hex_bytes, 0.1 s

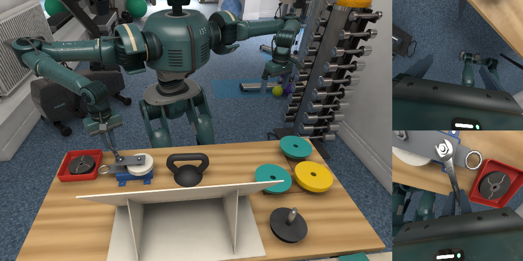R -308 570 620, 0 100 -2, -81 -1 -58, 13. L 332 491 884, 1 100 -1, -87 0 -49, 110. Base. Camera 655, 0 63 77, 100 0 0

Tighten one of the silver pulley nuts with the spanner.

8017B38017FD7F98AFFFF800800800800800800000800800800
